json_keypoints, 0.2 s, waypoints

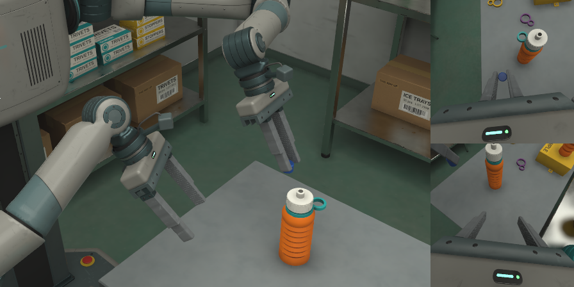R 576 55 121, 48 31 -82, 52 -85 -2, 92. L 625 298 141, 47 6 -88, 11 -99 0, 25. Camera 1194 -548 908, -55 60 -58, 74 68 0
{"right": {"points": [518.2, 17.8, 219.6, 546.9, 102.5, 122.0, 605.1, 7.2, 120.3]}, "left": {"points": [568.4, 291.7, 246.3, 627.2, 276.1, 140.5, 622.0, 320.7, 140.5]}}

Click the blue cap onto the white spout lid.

{"right": {"points": [518.0, 17.9, 219.7, 546.7, 102.6, 122.1, 604.9, 7.3, 120.4]}, "left": {"points": [605.9, 258.6, 288.3, 663.9, 249.8, 183.1, 663.3, 270.5, 183.1]}}
